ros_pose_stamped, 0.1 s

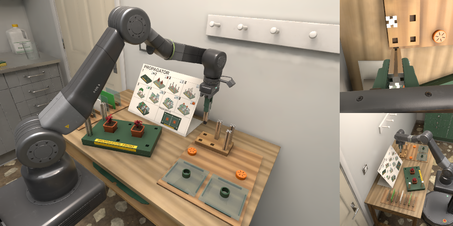R 665 -245 176, 0 0 -100, -100 -8 0, 20. Base. Camera -89 -568 600, 71 50 -50, 60 -80 4
pose: {position: {x: 0.6652, y: -0.2453, z: 0.1764}, orientation: {x: 0.735, y: -0.678, z: 0.000, w: 0.001}}
gripper: {position: 0.0196}
base: {forward: 0.0000, left: 0.0000, turn_left: 0.000}

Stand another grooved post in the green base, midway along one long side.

pose: {position: {x: 0.6627, y: -0.2415, z: 0.1887}, orientation: {x: 0.738, y: -0.675, z: -0.001, w: 0.001}}
gripper: {position: 0.0000}
base: {forward: -0.0002, left: 0.0000, turn_left: 0.000}
